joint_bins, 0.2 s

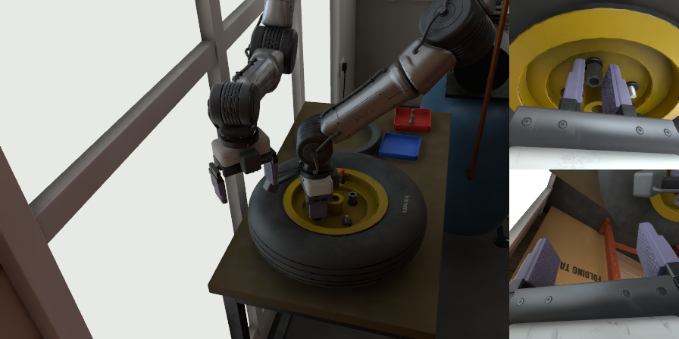R joints 21 4 -7 83 6 -103 -38, 522 -220 265, 0 0 -100, -70 71 0, 94. L joints 51 -14 -121 46 71 -52 -167, 390 -119 113, 0 0 -100, -90 -44 0, 24. Torso joints 657. Camera 1198 94 837, -74 -32 -59, -33 94 -10

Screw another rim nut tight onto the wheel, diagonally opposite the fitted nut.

128 128 128 128 128 128 128 254 127 128 130 126 127 127 205 64 128
